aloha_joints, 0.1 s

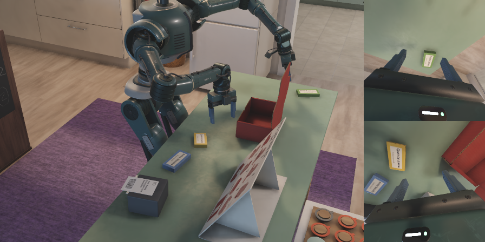R joints 78 52 -91 122 71 -84 112, 389 -190 905, 11 -3 -99, 64 77 5, 88. L joints 102 50 -121 89 84 -60 59, 549 333 908, 24 9 -97, -30 95 1, 88. Torso joints 412. Base. Camera 842 -1604 1812, -35 77 -53, 91 42 0
[1.772, 0.881, -2.120, 1.556, 1.463, -1.046, 1.025, 0.80, 1.356, 0.905, -1.594, 2.136, 1.243, -1.474, 1.947, 0.80, 0.412, 0.000, 0.000, 0.000]

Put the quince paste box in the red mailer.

[1.709, 0.831, -2.084, 1.337, 1.497, -0.999, 0.907, 0.80, 1.323, 1.009, -1.584, 2.242, 1.273, -1.483, 2.162, 0.80, 0.412, 0.000, 0.000, 0.000]
